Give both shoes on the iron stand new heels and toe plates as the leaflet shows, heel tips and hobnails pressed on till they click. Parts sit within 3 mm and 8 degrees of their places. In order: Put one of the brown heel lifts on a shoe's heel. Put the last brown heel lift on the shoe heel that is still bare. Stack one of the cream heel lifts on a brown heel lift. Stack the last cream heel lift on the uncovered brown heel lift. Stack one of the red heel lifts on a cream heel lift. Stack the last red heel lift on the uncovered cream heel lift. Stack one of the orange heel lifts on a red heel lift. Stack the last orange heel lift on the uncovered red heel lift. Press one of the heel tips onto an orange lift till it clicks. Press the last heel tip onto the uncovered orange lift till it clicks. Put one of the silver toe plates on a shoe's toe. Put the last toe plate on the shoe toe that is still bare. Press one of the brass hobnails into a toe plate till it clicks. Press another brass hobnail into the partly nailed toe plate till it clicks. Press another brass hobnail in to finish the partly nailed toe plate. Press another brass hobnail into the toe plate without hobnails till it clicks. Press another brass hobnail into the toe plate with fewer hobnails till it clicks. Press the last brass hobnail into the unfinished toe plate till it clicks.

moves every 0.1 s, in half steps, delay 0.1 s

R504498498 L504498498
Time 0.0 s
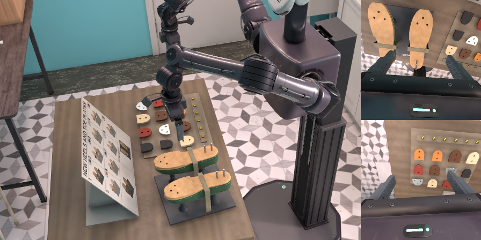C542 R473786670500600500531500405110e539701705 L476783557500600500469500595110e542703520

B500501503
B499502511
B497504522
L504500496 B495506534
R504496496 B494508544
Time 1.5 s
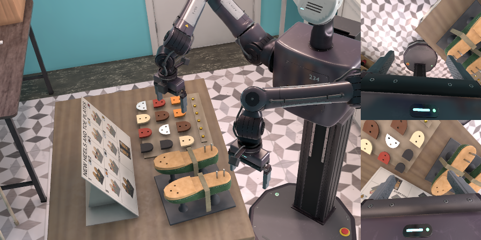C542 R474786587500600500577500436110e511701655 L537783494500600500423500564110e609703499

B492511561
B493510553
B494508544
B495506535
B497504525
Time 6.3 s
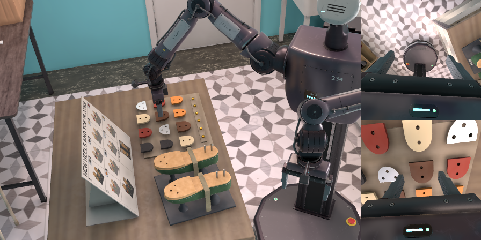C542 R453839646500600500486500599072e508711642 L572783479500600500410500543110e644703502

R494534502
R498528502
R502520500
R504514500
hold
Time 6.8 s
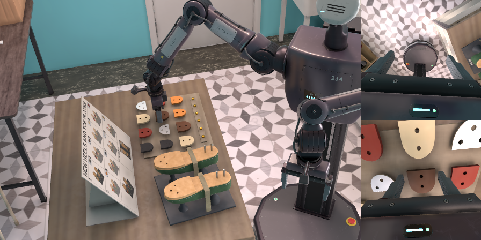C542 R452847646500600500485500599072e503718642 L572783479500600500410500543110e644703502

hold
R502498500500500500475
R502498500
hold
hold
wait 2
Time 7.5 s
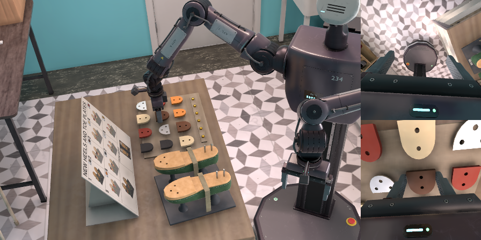C542 R452848646500600500485500599059e503718642 L572783479500600500410500543110e644703502

hold
hold
R502486502
R504472500
R513456489500498500500
R524444474
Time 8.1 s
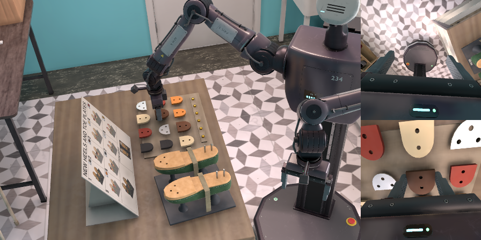C542 R452844645500600500485500599058e504716642 L572783479500600500410500543110e644703502

R535438454500496500500
R548438439500496500500
R555444430500496500500
R557452428498496500500
R557456428498496498500
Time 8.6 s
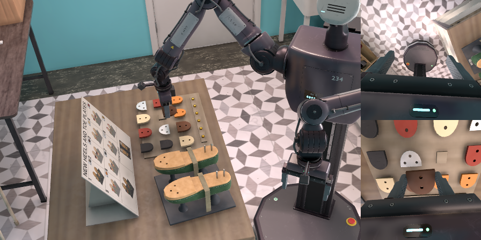C542 R464828630499600500481499598058e514702640 L572783479500600500410500543110e644703502

R557458426500496498500e532476504
R557460424500496500500e528496528
R559462424498496500500e521516548
R559464424498496498500e508534553
R560466422500496498500e491548547
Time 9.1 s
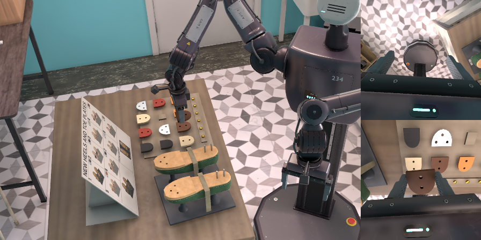C542 R479817609500600500478500597058e524697645 L572783479500600500410500543110e644703502

R560466422500496500500e478544529
R558468422500496500500e472526502
R555472428500496500500e467516486
R550476437500496498500e467512482
R537482456
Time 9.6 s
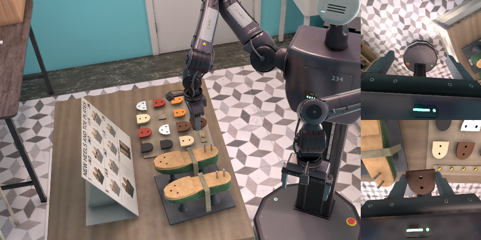C542 R494809588499600500474500596058e520706651 L572783479500600500410500543110e644703502

R524490476
R511496489
hold
hold
hold
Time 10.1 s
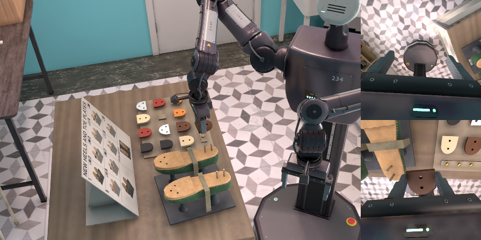C542 R498807582500600500473500596058e516707649 L572783479500600500410500543110e644703502

R505498488
R508498472
R511500455
R512502441
R512504437
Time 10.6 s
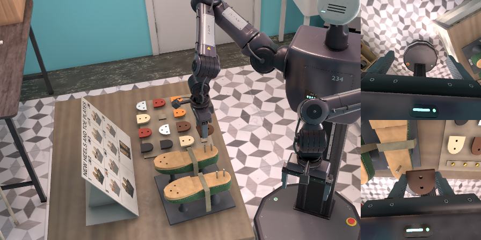C542 R499808575500600500473500596058e511709645 L572783479500600500410500543110e644703502

R512504443
R511504461
R508506476
R505508490
R504512498
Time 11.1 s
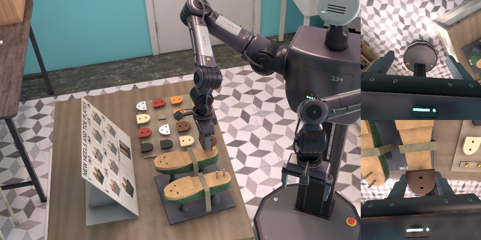C542 R501810563500600500473500596058e501714633 L572783479500600500410500543110e644703502

R502516500
R502520502
R502528502
R504536502
R502530502
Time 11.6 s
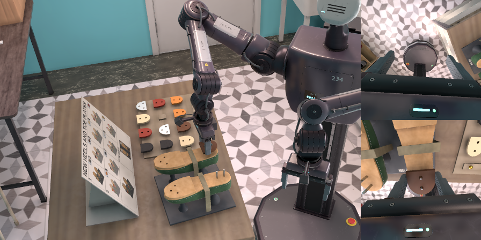C542 R501816563500600500473500596058e499716631 L572783479500600500410500543110e644703502

R502518502
R502508502
hold
hold
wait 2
R504498502500500502511
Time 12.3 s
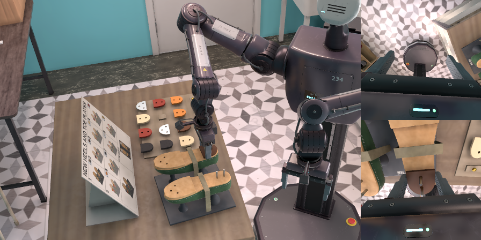C542 R501820563500600500473500596058e497718630 L572783479500600500410500543110e644703502

hold
hold
hold
hold
hold
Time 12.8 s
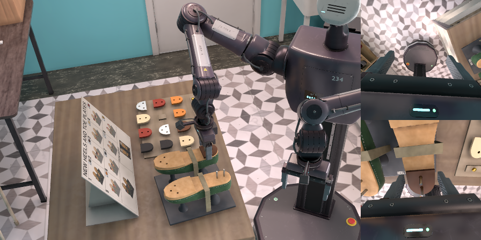C542 R501820563500600500473500596069e497718630 L572783479500600500410500543110e644703502

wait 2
R502486500
R502470502
R502446504
R499428512500500500503e529464522
R487430539500502500500e547458543
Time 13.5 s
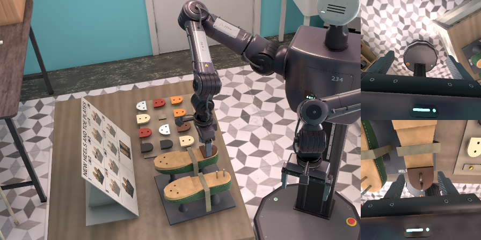C542 R501814563499600500473500596069e499716632 L572783479500600500410500543110e644703502

R471446570500504500500e558466564
R464476590500504498500e560478566
R461504596500504500500
R461526594502504500500
R466538590502504500500
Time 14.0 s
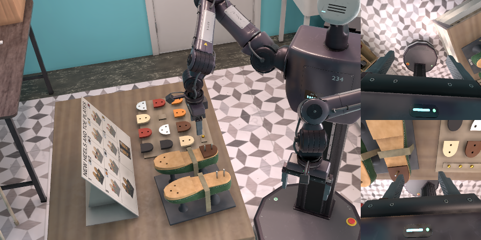C542 R493804581500600499476501597072e515708649 L572783480500600500410500543110e644703502

R468550584502506500500
R470556582500506502500
R472562580500504502500
R475564578500504502500
R477568575500504500500
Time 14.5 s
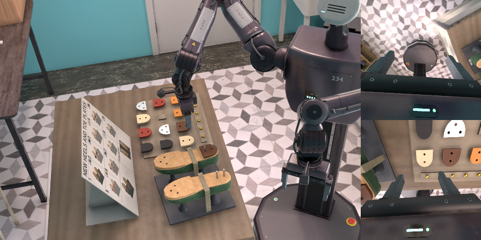C542 R483819604500600499481501598072e522707654 L572783479500600500410500543110e644703502

R477568571500504500500
R480566565502504502500
R482558557502504502500e475516490
R487540543e481510491
R494522528500502500500e486508495
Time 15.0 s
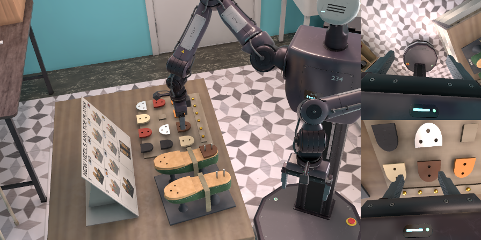C542 R477837623500600500484500599072e517711654 L572783479500600500410500543110e644704502

R499508512
hold
R502498500500500502500
hold
hold
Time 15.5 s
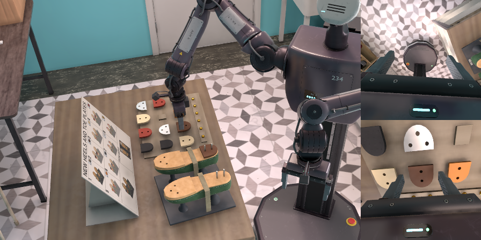C542 R476841627500600500485500599072e516712653 L572783479500600500410500543110e644703502

R504506500
R504516500
R502522502
R502524502
R502522502
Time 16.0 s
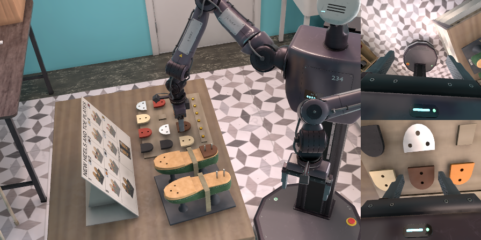C542 R476844627500600500485500599072e514714653 L572783479500600500410500543110e644703502

R502516502
R504506500
R504500500
hold
R502498502500500500475
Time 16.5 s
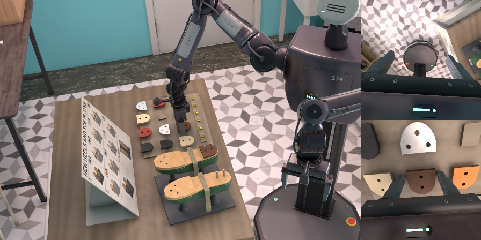C542 R476848627500600500485500599072e512716652 L572783479500600500410500543110e644703502

hold
hold
hold
hold
hold
hold
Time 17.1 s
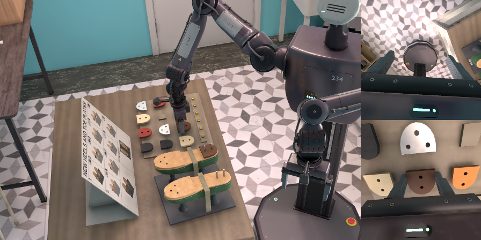C542 R476848627500600500485500599058e512716652 L572783479500600500410500543110e644703502

hold
R502486500
R504470498
R511448489500498500500
R518432475
R527424456500496500500
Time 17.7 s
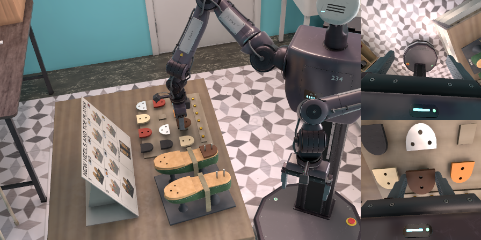C542 R477840625500600500484500599058e515712653 L572783479500600500410500543110e644703502

R536422438
R539426431500496498500
R539430427500496498500
R541434423e505508510
R541436423498496500500e493524516
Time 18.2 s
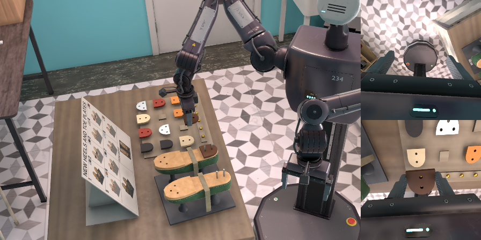C542 R486819607500600500481500598058e524704653 L572783479500600500410500543110e644703502

R540438421e480520501
R540442417500496500500
R542452411
R543462405500496498500e441508450
R543476403e434508433
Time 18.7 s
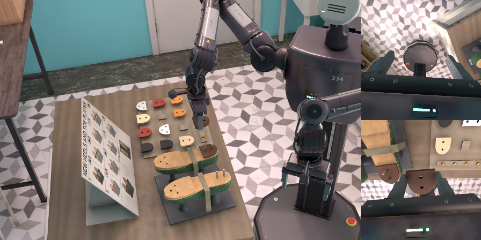C542 R497804583499600500478500598058e518708652 L572783479500600500410500543110e644703502

R545488403498496500500e433510421
R545500407498496500500e442508414
R542508413e452504407
R540514417498496500500
R540518419
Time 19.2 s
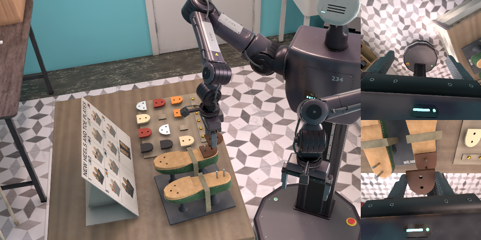C542 R508804558500600501475499597058e503709630 L572783479500600500410500543110e644703502

R534518436
R523512457498498500500
R511504479
R504498494498498500500
hold
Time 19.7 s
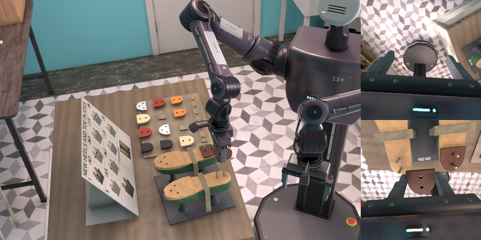C542 R514807545500600500473500596058e501705612 L572783479500600500410500543110e644703502

hold
R501500490
R498500478
R495502462
R494504447e498504446
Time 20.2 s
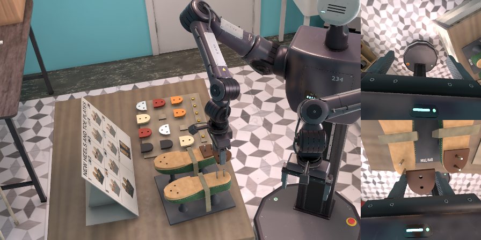C542 R513807541500600500473500596058e502704609 L572783479500600500410500543110e644703502

R493504451e491516451
R494504464e495512462
R498506478
R499508488
R502512496
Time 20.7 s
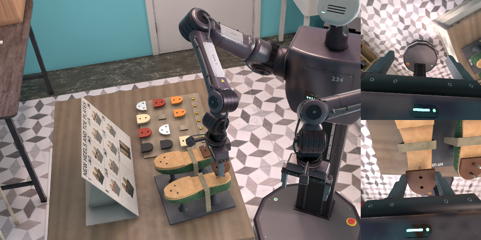C542 R511810531500600500473500596058e501706599 L572783479500600500410500543110e644703502

R502514500e489518489
R502516502e485524491
R502520502e489522489
R502528502
R502532500
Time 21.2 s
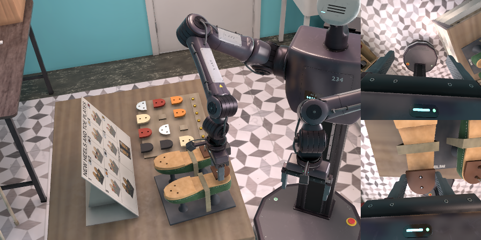C542 R510815530500600500473500596058e498710597 L572783479500600500410500543110e644703502

R504526500
R504518502
R502508502
hold
hold
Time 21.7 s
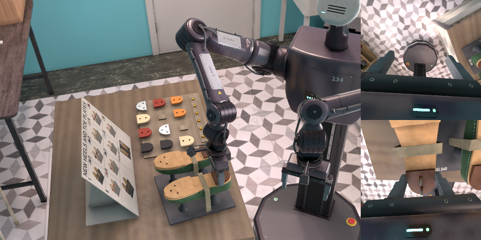C542 R510821530500600500473500596058e497713594 L572783479500600500410500543110e644703502

hold
R504498500500502500511
hold
R502498502
hold
hold
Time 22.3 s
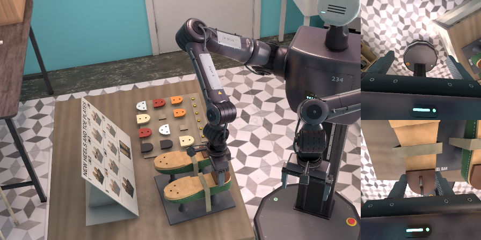C542 R510821530500600500474500596058e497713594 L572783479500600500410500543110e644703502

hold
hold
hold
R504486500
R504470502
R502448504
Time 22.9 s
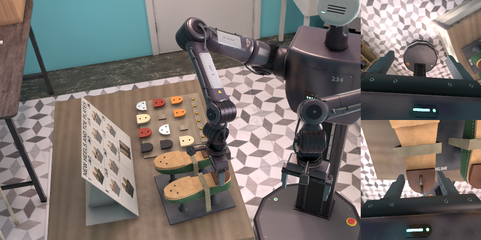C542 R510819530500600500473500596069e497712595 L572783479500600500410500543110e644703502

R499432510
R486432533
R470442562500502500500
R460460581500504500500e496508590
R456474589500504500500e510498587
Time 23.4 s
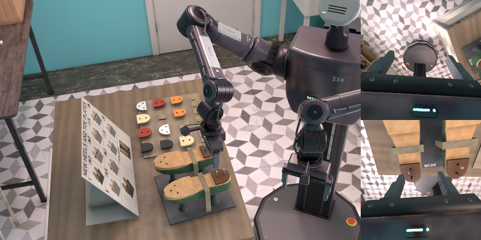C542 R506803540500600499474501597069e498709609 L573783479500600500410500543110e644703502

R456486591502504500500e518496583
R458492591502504502500e529494578
R457500593502504502500e533496574
R457508593e535494569
R459518593502504500500e536492557
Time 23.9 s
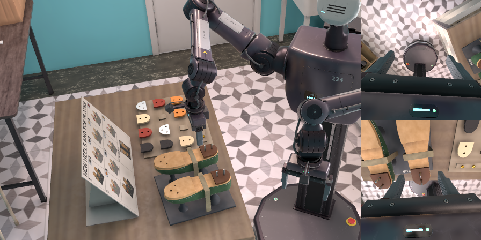C542 R493801565500600499478501598069e504710634 L572783479500600500410500543110e644704502

R459526593e537492549
R464536588500504502500
R468548582500504502500
R477562573
R483574565502504500500
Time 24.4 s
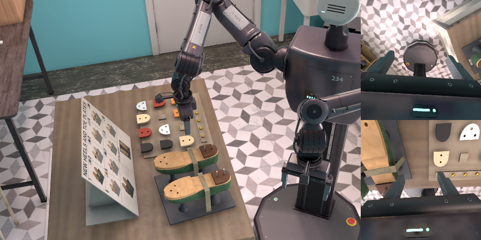C542 R483812588500600499481501598069e514708648 L572783479500600500410500543110e644704502

R488584553
R491586545500504502500e475516484
R493580542500504502500e475516484
R498570536
R498550524500502502500
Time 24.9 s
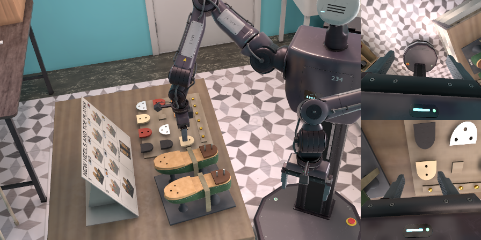C542 R480835602500600500484500599069e511712647 L572783479500600500410500543110e644703502

R501528514
R501512508
hold
hold
hold
R502506500
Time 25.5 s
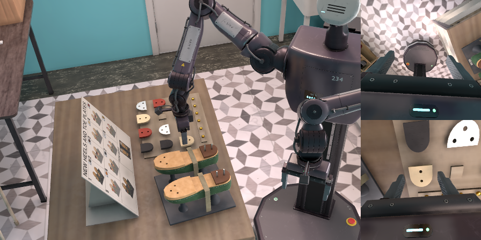C542 R479841605500600500485500599069e508715646 L572783479500600500410500543110e644704502

R502514500
R504520500
R504524500
R504522502
R504516502
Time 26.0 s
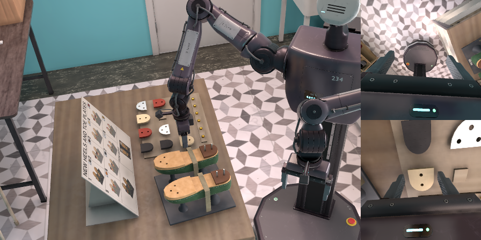C542 R479846604500600500485500599069e505718645 L572783479500600500410500543110e644704502

hold
R502500500
R502498500500500500474
hold
hold
hold
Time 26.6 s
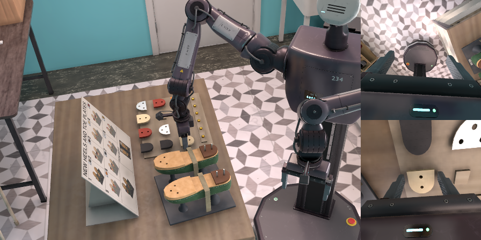C542 R479848604500600500485500599069e504719645 L572783479500600500410500543110e644704502

hold
hold
hold
hold
R502488500
R504474500
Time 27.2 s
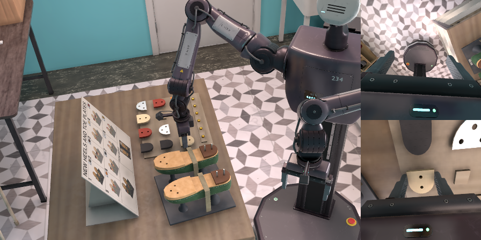C542 R479848604500600500485500599055e504719645 L572783479500600500410500543110e644704502

R506456496500498500500
R511440493500496500500
R521426483500494500500
R532416474500494500500
R540416467500494500500
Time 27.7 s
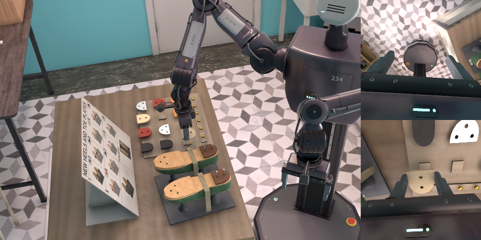C542 R482832601500600500482500598055e511711647 L572783479500600500410500543110e644703502

R543420461500492500500
R545428453500492498500
R546436447500494498500
R542448447500494500500
R536460448500494500500
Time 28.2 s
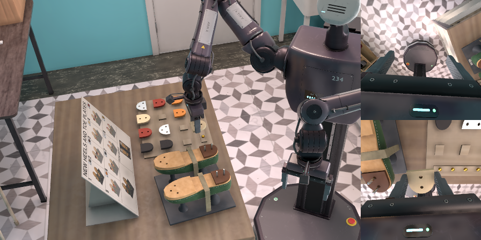C542 R494812589499600500475500597055e519705649 L572783479500600500410500543110e644704502

R529474462
R518484477
R509492491
hold
R504498500498498500500
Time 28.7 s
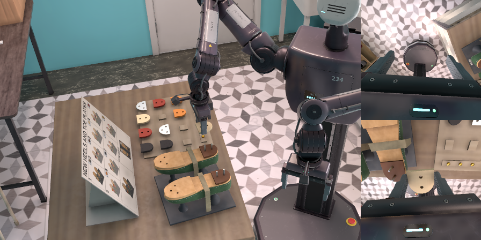C542 R498807581500600500474500596055e516705647 L572783479500600500410500543110e644703502

hold
R502498502500500500500
R502498500
R505500490
R507500478
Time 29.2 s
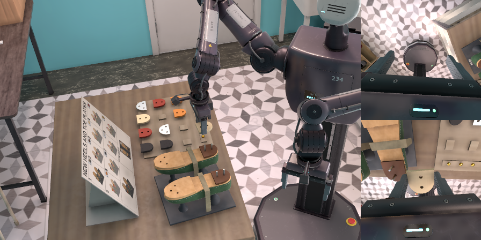C542 R499807581500600500473500596055e516705647 L572783479500600500410500543110e644703502

R509500461
R510502445
R510504443
R510504447
R511504463
